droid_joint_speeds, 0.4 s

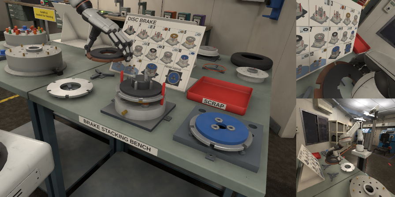R joints -14 36 81 -65 85 85, 709 22 1004, -1 -2 -100, 18 -98 2, 136, tips 24 -23 170, 30 164 167, 5 161 171, -18 159 167, -40 155 141. Torso joints 562. Base. Camera -93 -377 1264, 86 22 -46, 28 -96 7

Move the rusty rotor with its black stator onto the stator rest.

[-0.14, 0.77, -0.95, -0.09, 0.61, 0.06, 0.00, 0.000, 0.000, 0.000, 0.000, 0.000, 0.000, 0.000, 0.000, 0.000, 0.000, 0.000, 0.000, 0.000, 0.000, 0.000, 0.000, 0.000, 0.000, 0.000]
